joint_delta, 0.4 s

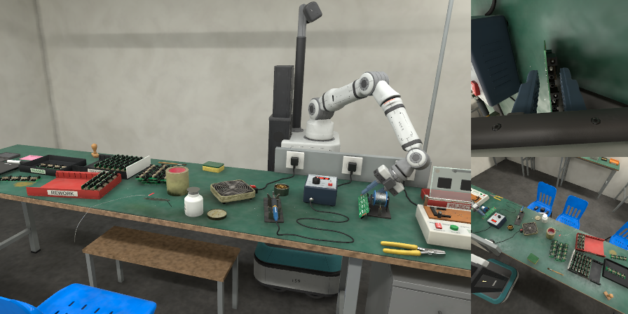R joints 56 61 77 -35 75 56, 263 -530 37, -69 3 -72, 72 -4 -69, 24. Torso joints 466. Base. Camera 65 -1839 569, -24 92 -30, 97 25 0

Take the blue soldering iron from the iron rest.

R501441518540484469500 B500500500
